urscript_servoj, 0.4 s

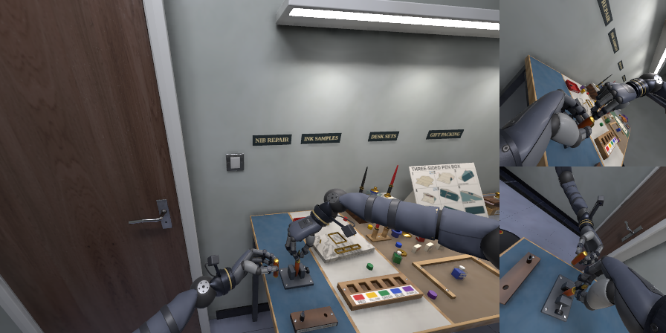R joints 99 57 -109 88 129 -60 -66, 532 -254 111, -1 -1 -100, 11 99 -1, 3, tips 15 37 124, 24 55 126, 6 55 125, -10 41 58, -21 40 52. L joints 39 16 -60 84 112 -17 17, 519 -163 106, -29 -96 -5, -96 29 0, 12, tips 15 -32 124, 21 -58 125, 4 -59 125, -12 -57 121, -27 -55 109. Torso joints 722. Base. Camera 142 -17 593, 92 -16 -36, -18 -98 0
servoj([1.7242, 0.9996, -1.8991, 1.5440, 2.2513, -1.0486, -1.1484]) # right
rq_move(248) # right
set_thumb([0.015, 0.037, 0.124]) # right
set_index([0.024, 0.055, 0.126]) # right
set_middle([0.006, 0.055, 0.125]) # right
set_ring([-0.010, 0.041, 0.058]) # right
set_little([-0.021, 0.040, 0.052]) # right
servoj([0.6833, 0.2734, -1.0540, 1.4708, 1.9620, -0.2922, 0.2929]) # left
rq_move(224) # left
set_thumb([0.015, -0.032, 0.124]) # left
set_index([0.021, -0.058, 0.125]) # left
set_middle([0.004, -0.059, 0.125]) # left
set_ring([-0.012, -0.057, 0.121]) # left
set_little([-0.027, -0.055, 0.109]) # left
set_torso([0.722])
set_base([0.000, 0.000, 0.0000])

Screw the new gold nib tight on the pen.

servoj([1.9728, 1.0863, -2.1942, 1.8387, 1.8262, -0.6401, -0.2227]) # right
rq_move(255) # right
set_thumb([0.017, 0.050, 0.120]) # right
set_index([0.022, 0.050, 0.124]) # right
set_middle([0.006, 0.049, 0.123]) # right
set_ring([-0.010, 0.041, 0.057]) # right
set_little([-0.021, 0.041, 0.051]) # right
servoj([0.6881, 0.2754, -1.0569, 1.4725, 1.9610, -0.2902, 0.2994]) # left
rq_move(255) # left
set_thumb([0.015, -0.043, 0.121]) # left
set_index([0.020, -0.050, 0.123]) # left
set_middle([0.004, -0.056, 0.124]) # left
set_ring([-0.013, -0.055, 0.121]) # left
set_torso([0.721])
set_base([0.000, 0.000, -0.0001])
